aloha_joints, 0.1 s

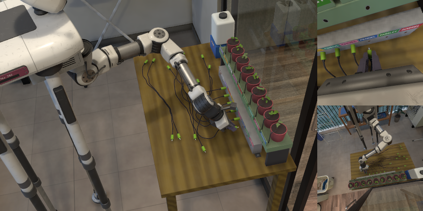R joints -8 88 107 102 -47 -68 -88, 730 -369 38, 54 -19 -82, -33 -95 0, 11. Torso joints 669. Base. Camera 37 -1233 1335, 27 64 -72, 88 -47 -10
[-0.147, 1.532, 1.869, 1.776, -0.826, -1.195, -1.531, 0.10, 0.669, 0.000, 0.000, 0.000]

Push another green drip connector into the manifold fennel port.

[-0.130, 1.521, 1.878, 1.750, -0.754, -1.186, -1.556, 0.00, 0.669, 0.000, 0.000, 0.000]
